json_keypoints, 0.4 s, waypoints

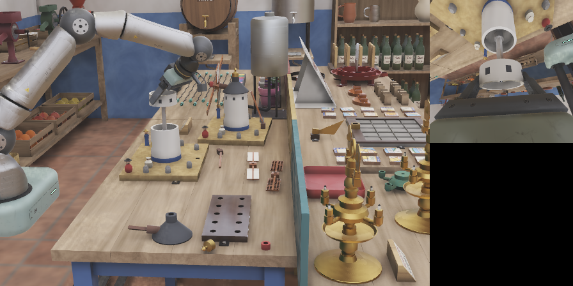R 441 359 230, -61 31 -73, -45 -89 0, 88. Base. Camera 795 -1416 647, -10 95 -31, 99 10 -3
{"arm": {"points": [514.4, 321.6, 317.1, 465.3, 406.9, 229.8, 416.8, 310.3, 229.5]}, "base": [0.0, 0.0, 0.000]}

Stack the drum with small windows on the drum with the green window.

{"arm": {"points": [514.5, 321.5, 278.3, 463.1, 402.4, 191.1, 419.2, 314.8, 190.7]}, "base": [-0.1, 0.0, 0.000]}
